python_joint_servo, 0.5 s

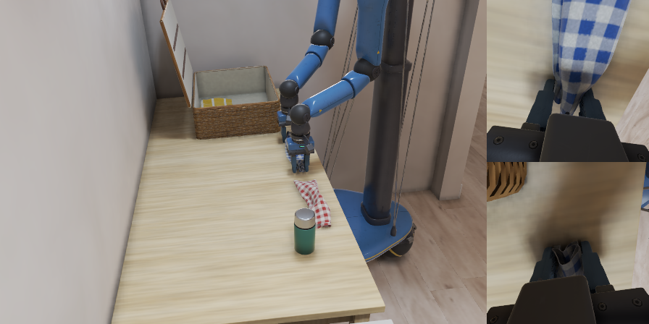R joints -51 11 65 0 -76 141, 335 99 12, 0 0 -100, -100 0 0, 36. L joints 25 -9 88 0 -79 -116, 339 338 12, 0 0 -100, -100 1 0, 36. Torso joints 831. Base. Camera 637 1765 926, -5 -85 -52, -99 10 -6
right.servo_j([-0.888, 0.194, 1.139, 0.000, -1.333, 2.460])
right.gripper.move(0.036)
left.servo_j([0.442, -0.151, 1.534, 0.000, -1.383, -2.018])
left.gripper.move(0.036)
torso.move(0.831)
base.move(0.000, 0.000, 0.000)

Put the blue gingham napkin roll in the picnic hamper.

right.servo_j([-0.889, 0.195, 1.132, 0.000, -1.328, 2.461])
right.gripper.move(0.028)
left.servo_j([0.443, -0.151, 1.531, 0.000, -1.381, -2.019])
left.gripper.move(0.017)
